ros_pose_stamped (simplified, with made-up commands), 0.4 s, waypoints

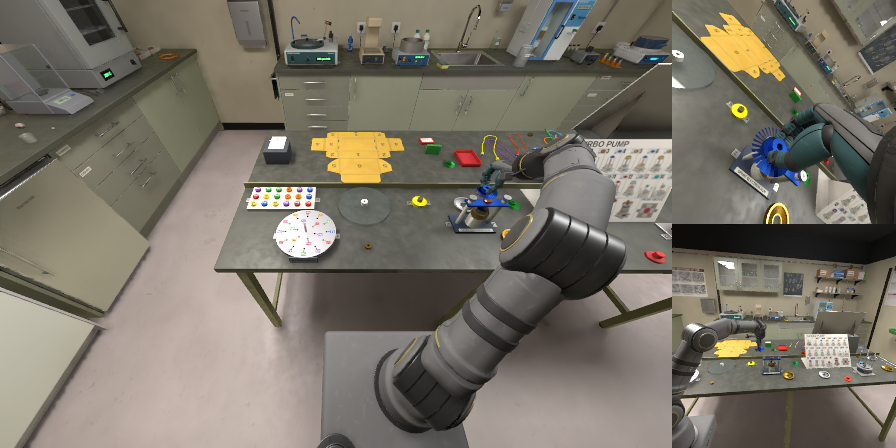R 523 -285 253, 5 0 -100, 100 0 5, 16, tips 13 25 104, 17 53 105, 3 54 104. Base. Head 0 50. Camera 17 159 688, 64 0 -77, 0 -100 0
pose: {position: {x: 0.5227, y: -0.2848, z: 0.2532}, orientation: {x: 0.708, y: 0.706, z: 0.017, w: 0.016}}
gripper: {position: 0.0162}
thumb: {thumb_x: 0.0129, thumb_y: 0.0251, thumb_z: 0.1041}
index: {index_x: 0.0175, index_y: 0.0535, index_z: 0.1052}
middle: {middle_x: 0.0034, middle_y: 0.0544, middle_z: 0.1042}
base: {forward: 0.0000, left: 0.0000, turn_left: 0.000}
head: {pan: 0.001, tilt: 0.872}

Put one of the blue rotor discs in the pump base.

pose: {position: {x: 0.5226, y: -0.2850, z: 0.2532}, orientation: {x: 0.708, y: 0.706, z: 0.017, w: 0.015}}
gripper: {position: 0.0015}
thumb: {thumb_x: 0.0145, thumb_y: 0.0359, thumb_z: 0.1011}
index: {index_x: 0.0170, index_y: 0.0468, index_z: 0.1033}
middle: {middle_x: 0.0037, middle_y: 0.0516, middle_z: 0.1030}
base: {forward: -0.0001, left: -0.1295, turn_left: -0.001}
